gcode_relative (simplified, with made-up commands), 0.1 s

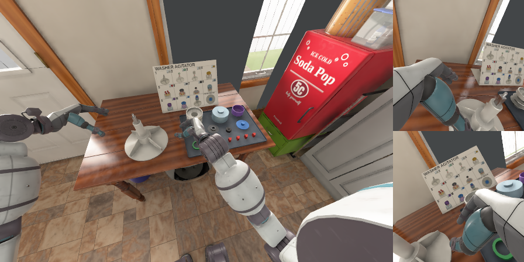R 626 -69 888, 49 65 -58, 80 -60 0, 22, tips 21 28 153, 23 86 155, 8 54 93. L 722 267 959, 0 -70 -71, -100 -1 0, 119, tips 21 14 152, 30 -130 154, 6 -130 154. Base. Head -17 51. Camera 202 -23 1403, 60 -19 -78, -30 -95 0

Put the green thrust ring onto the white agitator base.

T1 G91 G1 X-6.0 Y-11.1 Z2.1 A0.0 B0.0 C0.0 S34.0
T1 M100 (thumb) -0.1 -4.2 0.0
T1 M100 (index) -0.1 3.3 0.3
